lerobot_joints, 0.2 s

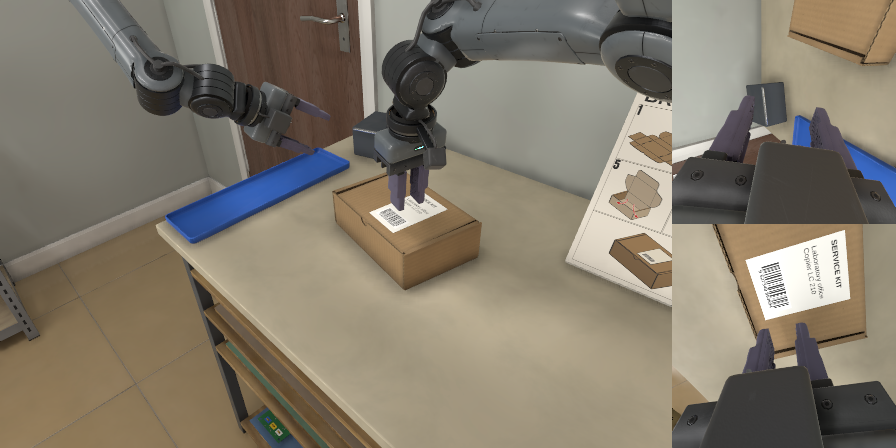R joints 41 16 -83 92 -70 -49 80, 318 17 139, 8 12 -99, 94 -33 4, 26. L joints 12 64 -92 114 49 -25 -44, 334 257 180, 79 -20 -57, -55 15 -82, 60. Torso joints 617. Base. Camera -200 -417 560, 53 63 -57, 72 -68 -8
{"right_j1.pos": 40.5, "right_j2.pos": 15.8, "right_j3.pos": -83.0, "right_j4.pos": 92.2, "right_j5.pos": -69.9, "right_j6.pos": -48.6, "right_j7.pos": 79.9, "right_grip.pos": 27, "left_j1.pos": 11.7, "left_j2.pos": 63.7, "left_j3.pos": -92.3, "left_j4.pos": 114.0, "left_j5.pos": 49.2, "left_j6.pos": -24.5, "left_j7.pos": -44.4, "left_grip.pos": 64, "t1.pos": 617.5, "forward.pos": 0.0, "left.pos": 0.0, "turn_left.pos": 0.0}

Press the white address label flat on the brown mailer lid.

{"right_j1.pos": 38.0, "right_j2.pos": 28.6, "right_j3.pos": -81.2, "right_j4.pos": 106.7, "right_j5.pos": -65.6, "right_j6.pos": -51.6, "right_j7.pos": 82.5, "right_grip.pos": 63, "left_j1.pos": 11.7, "left_j2.pos": 63.7, "left_j3.pos": -92.3, "left_j4.pos": 113.9, "left_j5.pos": 49.3, "left_j6.pos": -24.5, "left_j7.pos": -44.4, "left_grip.pos": 64, "t1.pos": 617.5, "forward.pos": -0.1, "left.pos": 0.1, "turn_left.pos": 0.0}
